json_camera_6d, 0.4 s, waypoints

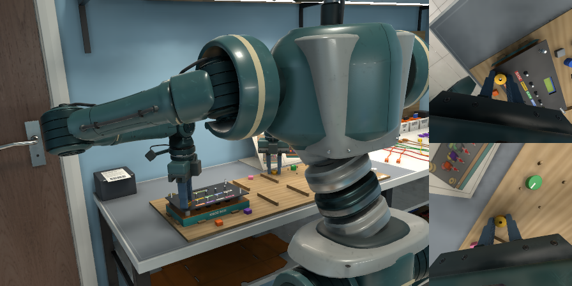R 222 103 1317, 6 97 24, 97 0 -24, 25. L -76 157 955, 6 97 24, 25 -24 94, 25. Base. Camera 448, -6 -97 -24
{"right": {"position": [0.222, 0.103, 1.317], "rotation": [0.233, -0.248, 0.940, 0.971, 0.003, -0.240], "gripper": 0.025}, "left": {"position": [-0.076, 0.157, 0.955], "rotation": [-0.968, -0.006, 0.252, 0.246, -0.242, 0.939], "gripper": 0.025}, "base": [0.000, 0.000, 0.000]}

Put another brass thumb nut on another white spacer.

{"right": {"position": [0.207, 0.081, 1.298], "rotation": [0.118, -0.242, 0.963, 0.991, -0.031, -0.129], "gripper": 0.000}, "left": {"position": [-0.076, 0.158, 0.955], "rotation": [-0.968, -0.004, 0.253, 0.246, -0.243, 0.938], "gripper": 0.000}, "base": [0.000, 0.000, 0.000]}
